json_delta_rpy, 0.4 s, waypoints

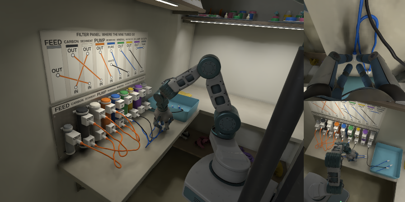R 514 -88 889, 14 -35 -93, 89 -36 27, 22, tips 0 -20 157, 20 0 158, 0 21 158, -20 0 157. Base. Camera -102 664 1472, 64 -65 -40, -68 -72 8

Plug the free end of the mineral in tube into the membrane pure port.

{"arm": {"position": {"x": -6.6, "y": -1.1, "z": -12.8}, "rotation": {"roll": -0.6, "pitch": -0.4, "yaw": -4.0}, "thumb": {"thumb_x": 0.0, "thumb_y": -0.1, "thumb_z": 0.0}, "index": {"index_x": -0.2, "index_y": 0.0, "index_z": -0.1}, "middle": {"middle_x": 0.0, "middle_y": 0.2, "middle_z": 0.0}, "ring": {"ring_x": -0.6, "ring_y": 0.0, "ring_z": 0.0}}}
